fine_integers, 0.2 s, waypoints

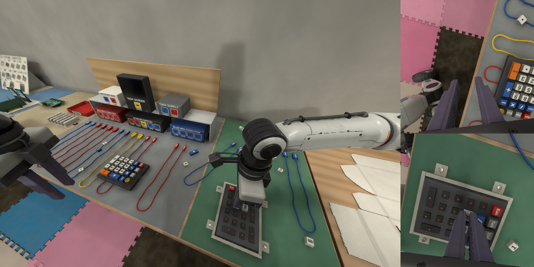R 324 -155 52, 0 0 -100, 94 -33 0, 7. L 398 336 125, 0 0 -100, 100 -9 0, 29. Base. Head -8 39. Camera 155 -13 476, 77 -11 -63, -14 -99 0
32389,-15541,5155,25649,18137,-35,651,39828,33593,12529,23144,21240,-33,2905,0,0,0,-1447,6831

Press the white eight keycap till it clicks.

33432,-16487,6576,25963,17662,79,2850,39788,33593,12606,23139,21231,-23,2905,-19,-6,1,-1447,6828
